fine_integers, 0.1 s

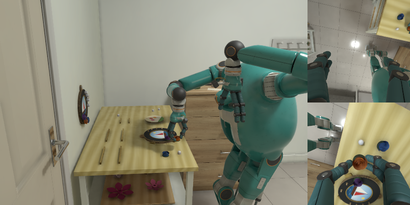R 412 2 78, 1 0 -100, 97 26 1, 28, tips 0 -22 145, 12 23 147, -12 22 147. L 307 321 315, -1 0 -100, 0 -100 0, 126, tips 0 75 145, 12 -74 147, -12 -74 147. Base. Camera 786 1139 619, -20 -94 -28, -98 21 0
41186,248,7807,19060,24852,39,2816,0,-2247,14537,1151,2309,14686,-1151,2250,14690,30703,32124,31459,-31413,-54,139,12610,0,7514,14544,1152,-7405,14655,-1151,-7406,14655,0,0,0

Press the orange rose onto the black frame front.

40633,-3378,7807,23784,20503,-20,1365,0,-1069,14146,1151,1403,14461,-1152,1333,14453,30735,32145,31381,-31408,-53,165,12610,0,7515,14544,1152,-7405,14655,-1152,-7405,14655,8,9,1
